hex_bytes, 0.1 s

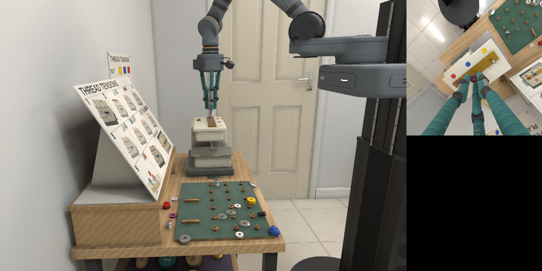R 28 166 1043, 0 100 0, 8 0 -100, 20. Base. Camera 413, -1 26 96, 100 2 0

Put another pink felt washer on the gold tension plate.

7FB8028198008028D5EA8800800800
